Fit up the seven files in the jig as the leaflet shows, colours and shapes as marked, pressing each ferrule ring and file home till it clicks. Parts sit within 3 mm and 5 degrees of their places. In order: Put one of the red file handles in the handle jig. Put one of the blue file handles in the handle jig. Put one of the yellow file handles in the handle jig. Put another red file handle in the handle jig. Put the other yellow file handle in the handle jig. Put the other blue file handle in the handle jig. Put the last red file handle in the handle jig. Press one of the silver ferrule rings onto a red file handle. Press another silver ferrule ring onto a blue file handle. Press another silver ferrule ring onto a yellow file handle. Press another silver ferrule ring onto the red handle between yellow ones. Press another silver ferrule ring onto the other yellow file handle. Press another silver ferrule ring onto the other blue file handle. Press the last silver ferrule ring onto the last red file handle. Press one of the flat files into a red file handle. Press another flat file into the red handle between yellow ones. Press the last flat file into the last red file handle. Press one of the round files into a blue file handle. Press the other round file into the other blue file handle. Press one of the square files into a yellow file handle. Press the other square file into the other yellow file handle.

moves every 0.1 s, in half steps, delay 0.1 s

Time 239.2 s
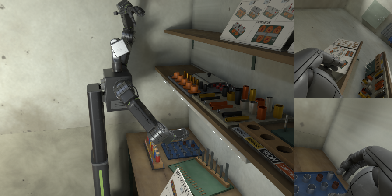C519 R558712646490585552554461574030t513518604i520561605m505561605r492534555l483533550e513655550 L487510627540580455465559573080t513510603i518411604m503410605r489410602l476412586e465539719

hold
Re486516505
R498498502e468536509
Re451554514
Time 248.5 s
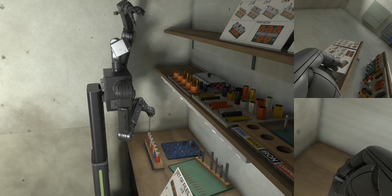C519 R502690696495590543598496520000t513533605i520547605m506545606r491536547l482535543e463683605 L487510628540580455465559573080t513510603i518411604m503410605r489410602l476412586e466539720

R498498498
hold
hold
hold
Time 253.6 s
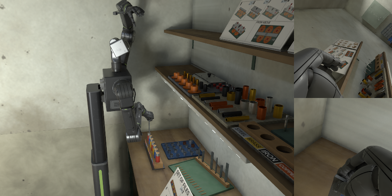C519 R500700698496591542597493523000t515535604i519547605m506545605r491536547l482535543e477683601 L486510626540580455465559573080t513510603i518411604m503410605r489410602l476412586e466539720

R498502500t501511496i499495498m499494498
R498498500t500499500i502500500m499500500
R500496500t500499500i502501500m500501500
R502482492500498502500t500498500i501501500m500501500
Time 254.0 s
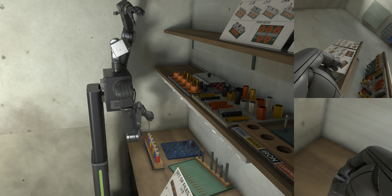C519 R500700698496591541597494523002t515533604i519548605m505547606r491536547l482535543e476683602 L487510627540580455465559573080t513510603i518411604m503410605r489410602l476412586e466539719

R507468480502496504500t500498500i500502500m500502500e480502493
R530468455504494506500t499494500i501505500m500505500r500499501l500500501e477506469
R555480432508496510500t499489500i501511500m500510500l500500502
R580494410513498513500t498489500m500510500r500498505l501498504
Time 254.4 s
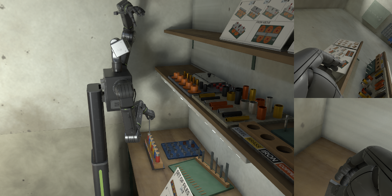C519 R503696694492591542597497525010t514528605i519552605m505551606r491535548l481535543e474684600 L487510627540580455465559573080t513510603i518411604m503410605r489410602l476412586e466539719

R594502398515498515500i500505500r500499504l500499503
R599506394517498515500t499497500l501498503
R601508392517500515500r500500502l501499502e551480386
R599508394517500515500l501499502e551470386
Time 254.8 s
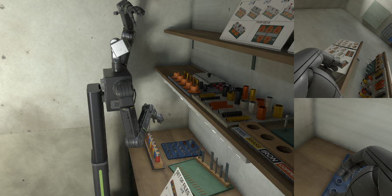C519 R518696678484586549596503526027t513519604i520559605m505559606r491534552l482533548e478684585 L487510627540580455465559573080t513510603i518411604m503410605r489410602l476412586e465539719

R599508394515502515500r500500502e542466396
R597508394515500515500r500500502l500500501e534462404
R600508396513500513500e536458412
R598510398513500511500r500500502l500500501
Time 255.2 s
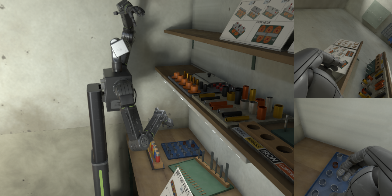C519 R532697663477580555596509527027t513519605i519559605m505559606r492534554l482532549e486679567 L487510627540580455465559573080t513510603i518411604m503410605r489410602l476412586e465539720

R598510400510500510500r500500501
R600510402508500508500
R600510402504500506500
R602510403502498504500
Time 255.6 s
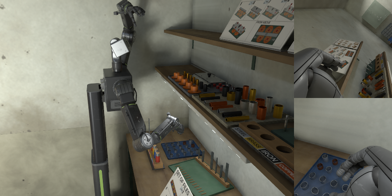C519 R551699644472574560595513528027t513519605i519559605m505559606r492534555l482532550e492671554 L487510627540580455465559573080t513510603i518411604m503410605r489410602l476412586e465539720

R602512403500498500500
R604512405496496496500
R604514407492496492500
R606514411487496489500
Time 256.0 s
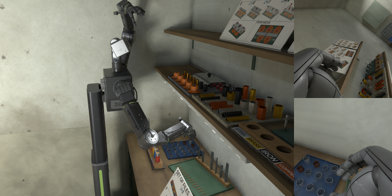C519 R568701628471575560594513530027t513519605i519559605m505559606r492534555l482532550e500663548 L487510627540580455465559573080t513510603i518411604m503410605r489410602l476412586e465539720

R606516413483494485500
R606516415481492481500
R605518417477492479500
R601522426477490477500
